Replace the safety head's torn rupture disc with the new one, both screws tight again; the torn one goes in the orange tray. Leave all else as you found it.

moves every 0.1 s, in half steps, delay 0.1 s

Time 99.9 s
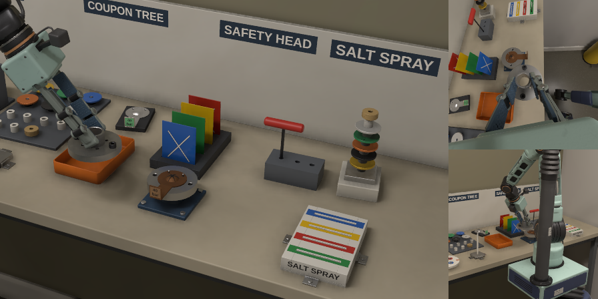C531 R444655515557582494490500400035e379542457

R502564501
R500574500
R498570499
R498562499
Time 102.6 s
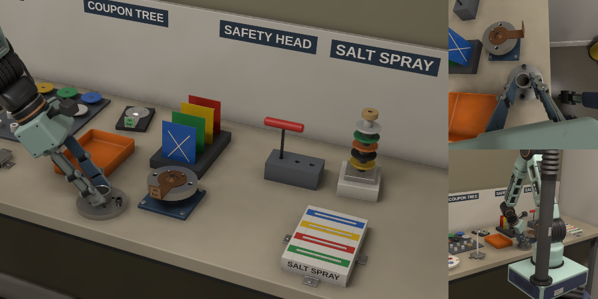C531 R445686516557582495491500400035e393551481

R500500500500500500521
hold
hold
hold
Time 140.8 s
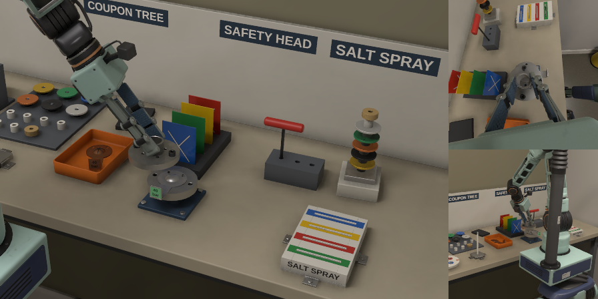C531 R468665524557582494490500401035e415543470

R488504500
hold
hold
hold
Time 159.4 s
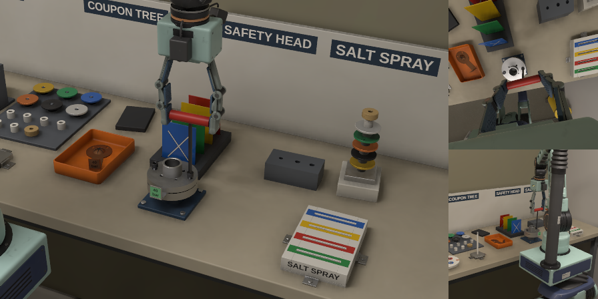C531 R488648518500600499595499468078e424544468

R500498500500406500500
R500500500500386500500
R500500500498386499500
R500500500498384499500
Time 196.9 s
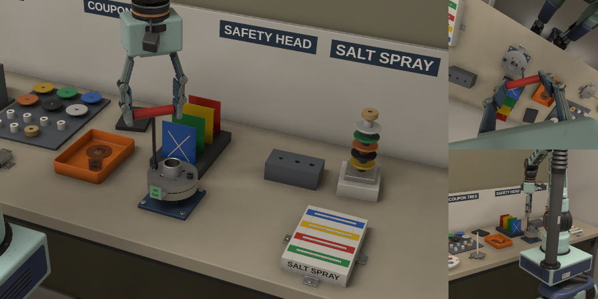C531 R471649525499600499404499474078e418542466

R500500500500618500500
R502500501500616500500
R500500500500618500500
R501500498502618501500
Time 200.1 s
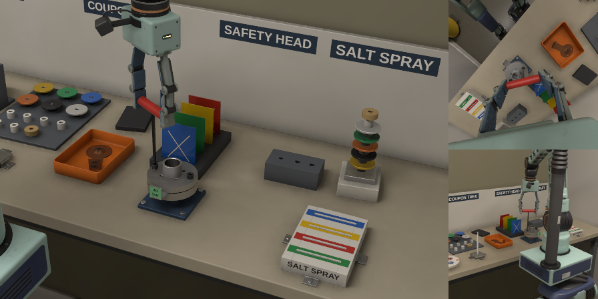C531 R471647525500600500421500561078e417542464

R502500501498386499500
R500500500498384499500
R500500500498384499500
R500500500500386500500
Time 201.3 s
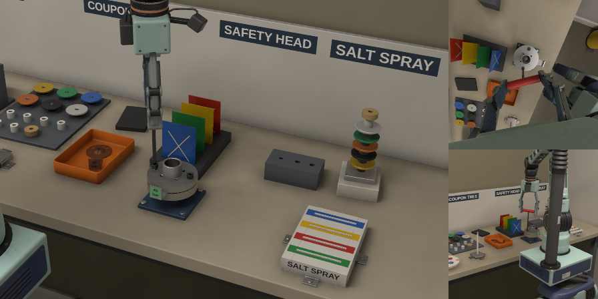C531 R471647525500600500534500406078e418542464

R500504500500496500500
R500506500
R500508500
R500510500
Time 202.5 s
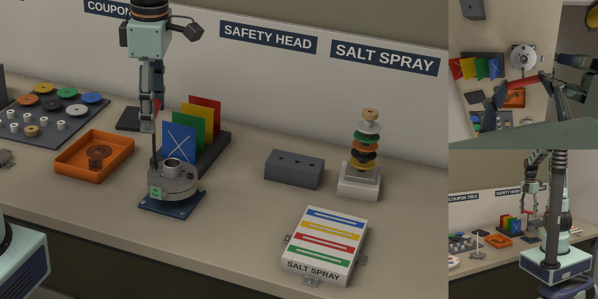C531 R471650525500600499470499405078e418542465

R500500500500618500500
R500500500500616500500
R500500500500618500500
R503500499502618501500
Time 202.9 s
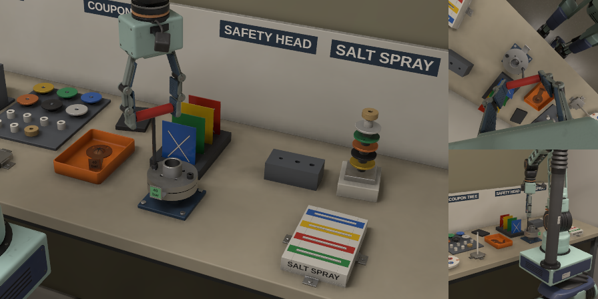C531 R471650525500600500407500463078e418542466

R503500499502618501500
R500500500500618500500
R500500500500618500500
R500500500500618500500
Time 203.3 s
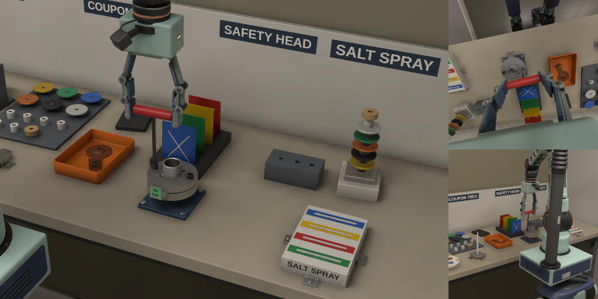C531 R471650525499600500408499539078e418542466

R501500498500616500500
R500500500500616500500
R501500498500616500500
R501500498500614500500
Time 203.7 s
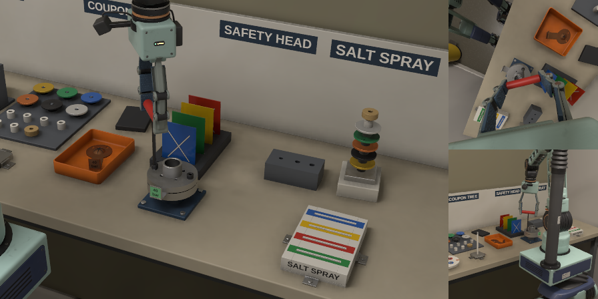C531 R471650525500600500473500596078e417542466

R501500498500616500500
R500500500500618500500
R500500500500618500500
R500500500500618500500
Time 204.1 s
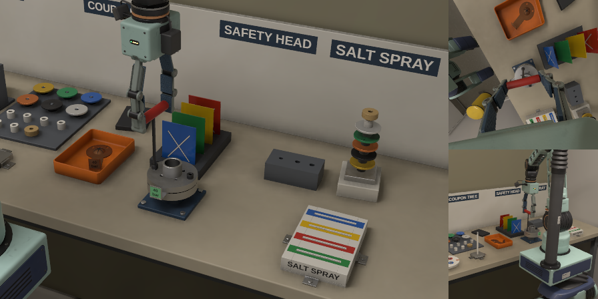C531 R471650524500600500566500575078e417542466

R500500500502620501500
R500500500500616500500
R500500500500608500500
R500496500500562500500
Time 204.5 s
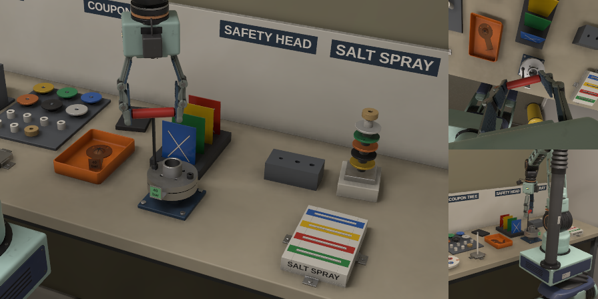C531 R471650524500600500600500506078e416542467

R500492500501518498500
R500488500
R500488500500490500500
R500494500500450500500
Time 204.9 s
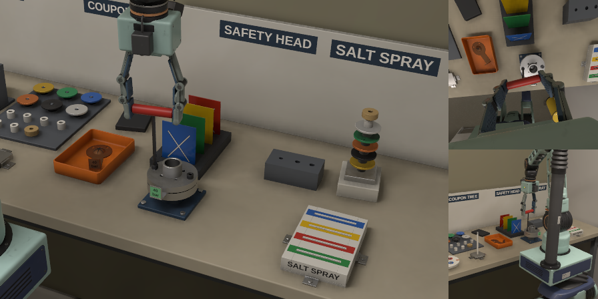C531 R471648524501600500598499481078e416542466

R500498500500408500500
R500500500498390499500
R500500500498386499500
R500500500500382500500
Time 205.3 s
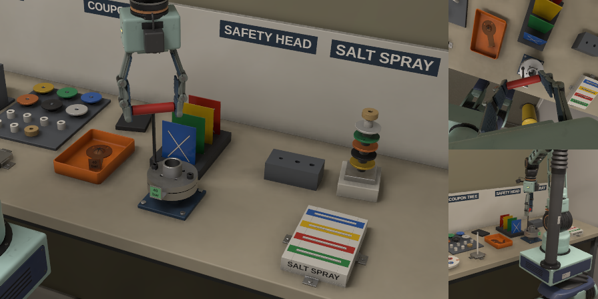C531 R471648524501600500593499536078e416542465

R500500500500384500500
R500500500500382500500
R502500501498386499500
R500500500498386499500
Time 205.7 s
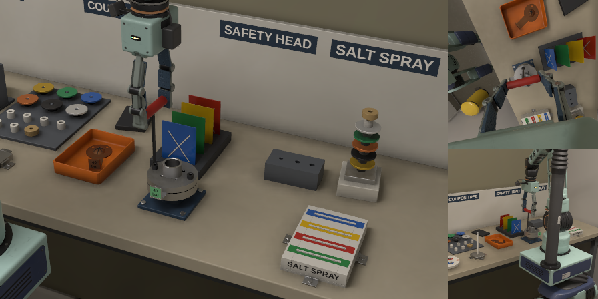C531 R471648524500600501520499598078e417542465

R500500500498384499500
R500500500500384500500
R500500500500382500500
R500500500500384500500
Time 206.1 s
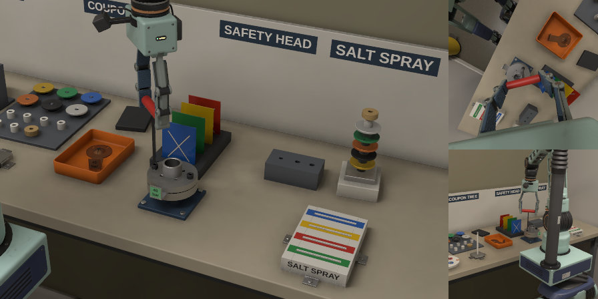C531 R471648524500600500436500577078e417542465

R500498500499386497500
R500500500499384497500
R499500502500382500500
R500500500500382500500
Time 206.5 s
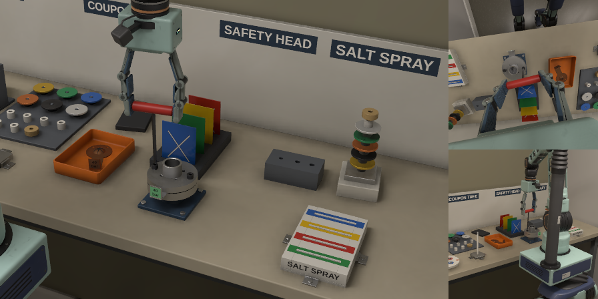C531 R471648525500600500401500512078e417542465

R500500500498384499500
R500500500498382499500
R500500500498384499500
R500500500501384498500
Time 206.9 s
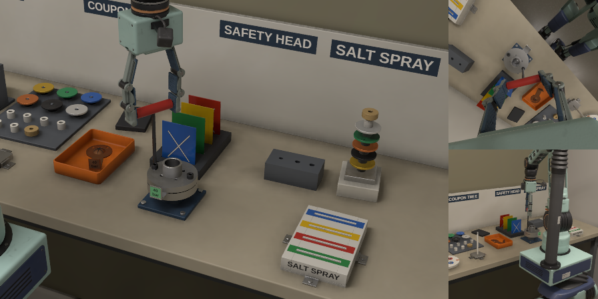C531 R471648525500600499429499430078e418542465

R500498500501386498500
R500498500500384500500
R500500500498390499500
R500502500500430500500
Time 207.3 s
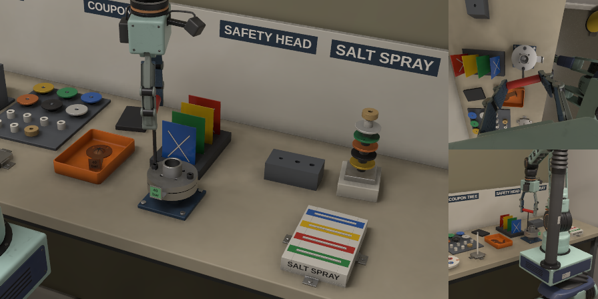C531 R471647525500600500508500400078e418542464

R498502499500476500500
R500504500
R500506500500500500500
R500508500
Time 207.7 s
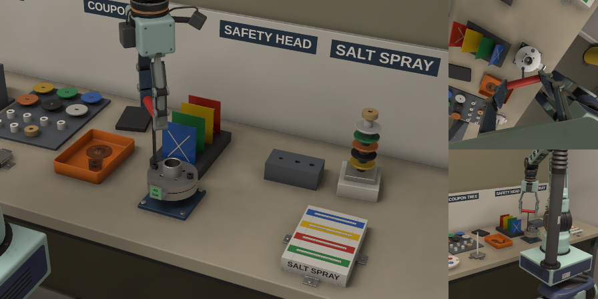C531 R471648525500600500538500407078e418542464

R500510500
hold
hold
hold
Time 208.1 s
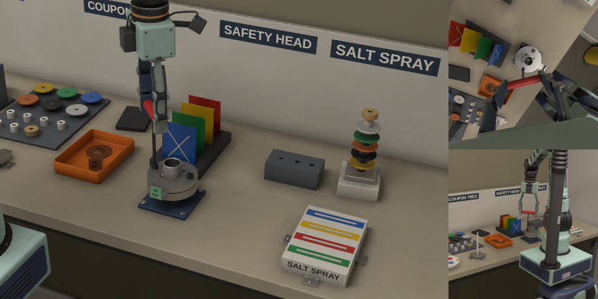C531 R471650525500600500538500408078e419542465

R500500500500548500500
R500500500500598500500
R500500500502614501500
R502500501502616501500
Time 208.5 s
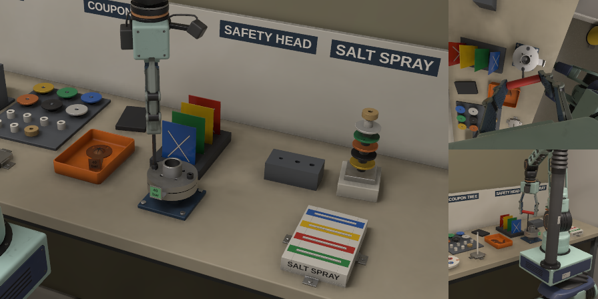C531 R471650525500600499493499400078e418542465

R502500501500618500500
R502500501500616500500
R500500500502620501500
R501500498503618499500
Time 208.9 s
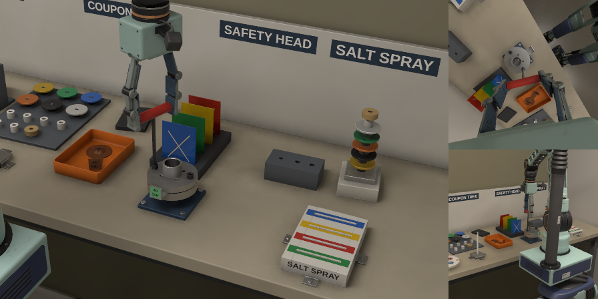C531 R471650525500600499425499434078e418542466

R500500500500616500500
R502500501500618500500
R502500501500620500500
R501500498502618501500
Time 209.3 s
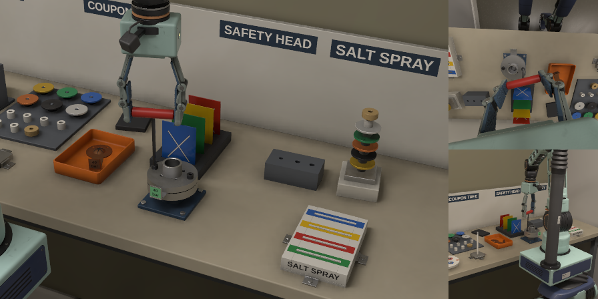C531 R471650525499600500404500528078e418542466

R501500498500618500500
R500500500500616500500
R500500500500618500500
R501500498500618500500
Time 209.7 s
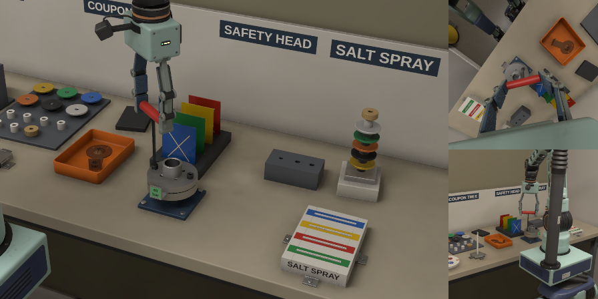C531 R471650525500600500463500593078e417542466

R501500498500616500500
R500500500500618500500
R500500500500618500500
R500500500500616500500
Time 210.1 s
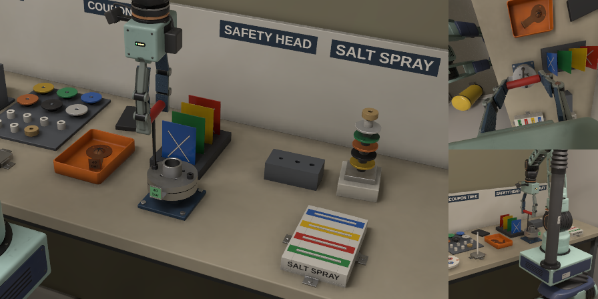C531 R471650525500600501538500592078e417542466

R500500500502620501500
R500500500500616500500
R500500500500618500500
R500498500500610500500
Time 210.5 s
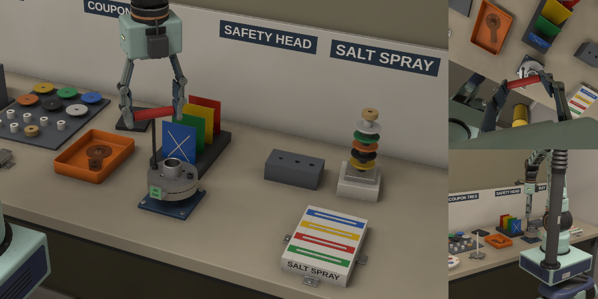C531 R471650524500600500596500529078e416542467

R500496500502562501500
R500492500501516498500
R500486500
R500486500500490500500
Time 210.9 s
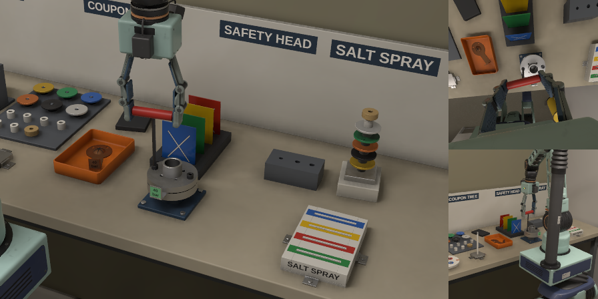C531 R471649524501600500598499479078e416542466

R500494500500450500500
R500500500500406500500
R501500498498388499500
R500500500498386499500
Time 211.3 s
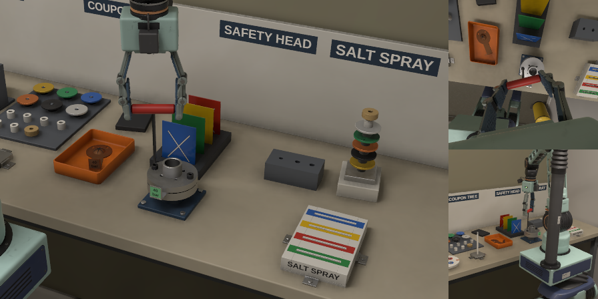C531 R471648525501600501599499517078e416542465

R500500500500386500500
R500500500500384500500
R501500498498384499500
R500500500498384499500
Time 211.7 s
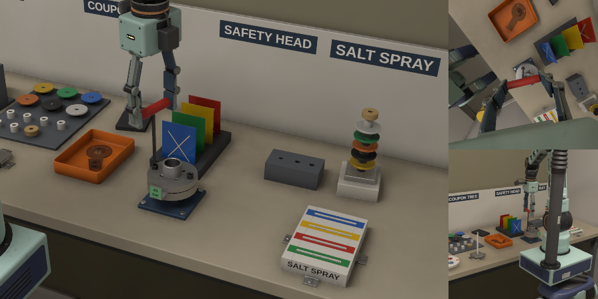C531 R471648524500600501541499591078e416542465

R500500500498382499500
R499500502500382500500
R500500500500384500500
R500500500500382500500
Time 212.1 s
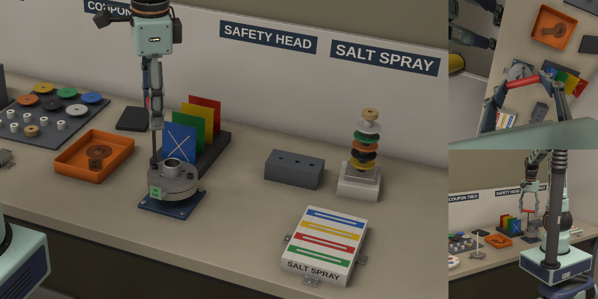C531 R471648524500600500455499589078e417542465

R500500500498386499500
R500500500498382499500
R499500502500382500500
R500500500500382500500
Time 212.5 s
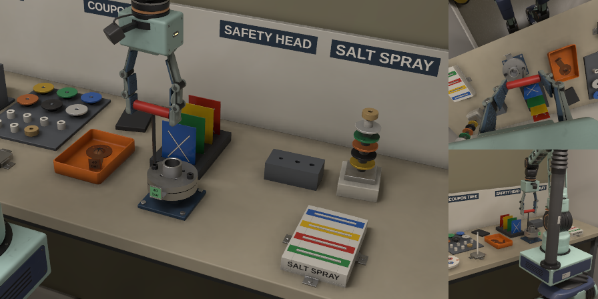C531 R471648524500600500406500533078e417542465

R500498500501384498500
R500498500501386498500
R500500500498384499500
R500500500498382499500
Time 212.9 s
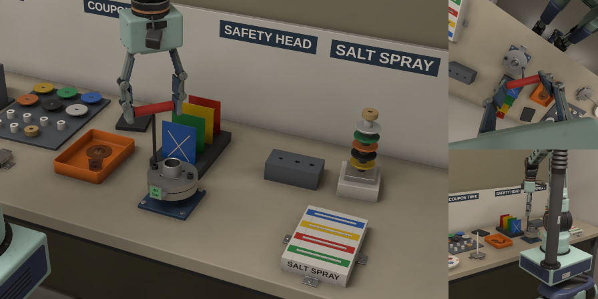C531 R471648525500600500414500448078e417542465

R500500500500384500500
R500500500501384498500
R500500500501382498500
R500500500498390499500
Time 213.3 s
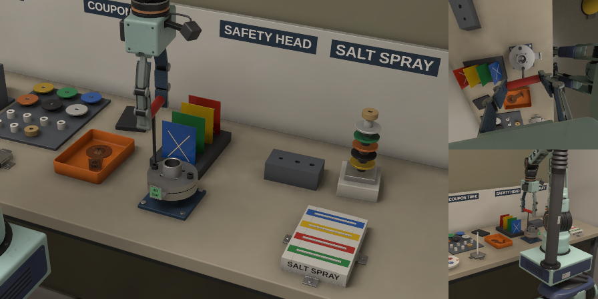C531 R471648525500600500497500400078e418542464

R500500500498432499500
R500502500500476500500
R498504499
R500506500
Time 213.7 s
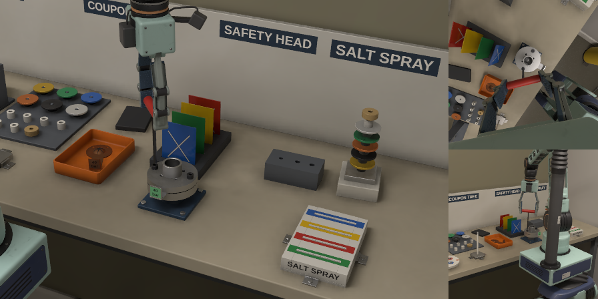C531 R471648525500600500538499408078e418542464

R500508500500500500500
R500510500
hold
R500502500
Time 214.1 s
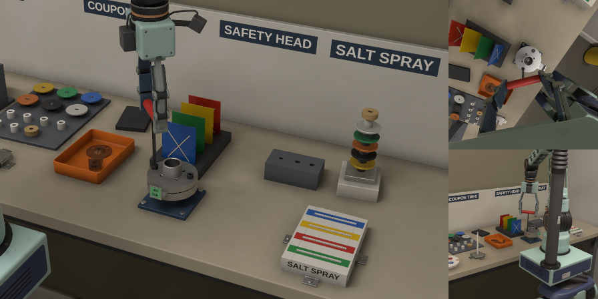C531 R471650525500600500538500408078e418542465

hold
hold
R500500500500546500500
R500500500500592500500
R502500501500610500500
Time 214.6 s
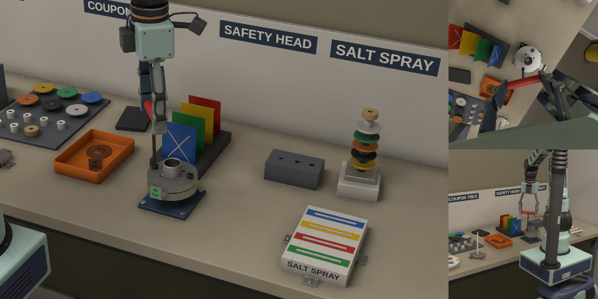C531 R471650525500600500526500403078e418542465

R502500501502610501500
R502500501502610501500
R500500500500612500500
R502500501500610500500
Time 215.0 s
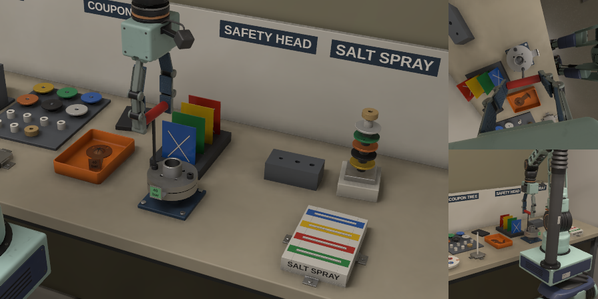C531 R471650525500600500437499422078e418542466

R502500501500610500500
R501500498503610499500
R501500498501612498500
R500500500500610500500
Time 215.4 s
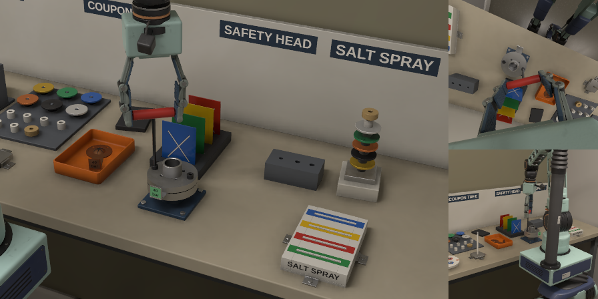C531 R471650525499600500401499484078e418542466

R502500501500612500500
R503500499500610500500
R501500498500612500500
R501500498500610500500
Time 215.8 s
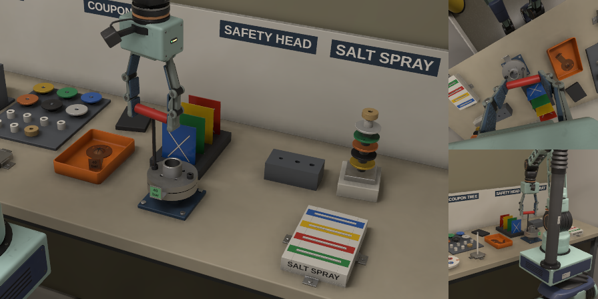C531 R471650525499600500422499563078e418542467

R501500498501610498500
R501500498501610498500
R500500500500612500500
R500500500500608500500
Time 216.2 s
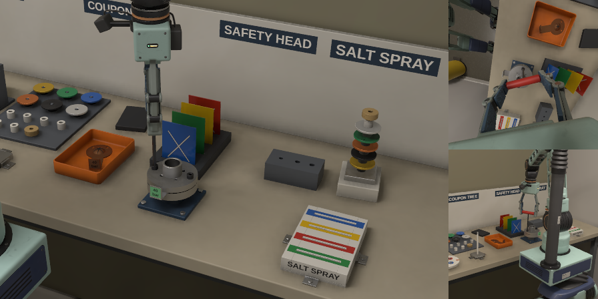C531 R471650524500600501495499600078e417542466

R500500500500608500500
R500500500500610500500
R500500500500608500500
R500500500502580501500
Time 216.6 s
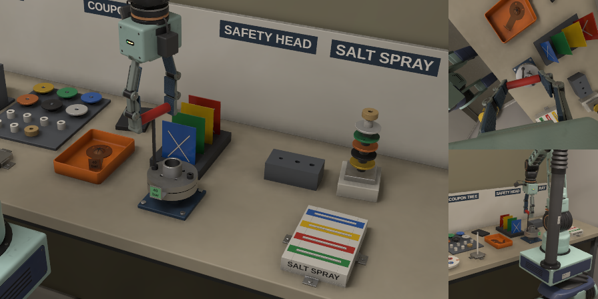C531 R471650524500600500577500564078e416542467

R500500500502554501500
R500500500500540500500
R500500500500540500500
R500500500500540500500
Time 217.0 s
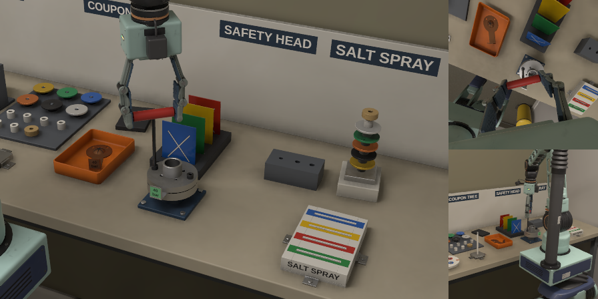C531 R471650524500600500596500527078e416542467

R500500500500538500500
R500500500500540500500
R500500500501540498500
R500500500501530498500
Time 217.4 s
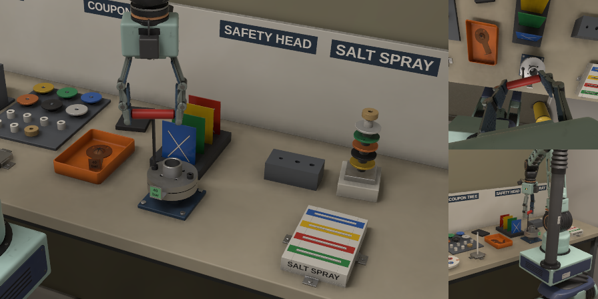C531 R471650524500600500600500502078e416542467

R500500500502520501500
R503500499502518501500
R500500500501518498500
R500500500501516498500
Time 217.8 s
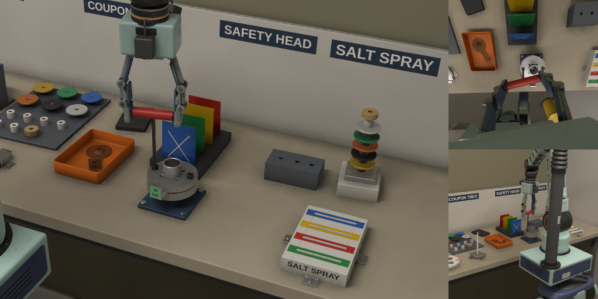C531 R471650525500600500599500484078e416542467

R500500500500516500500
R501500498500512500500
R500500500501498498500
hold
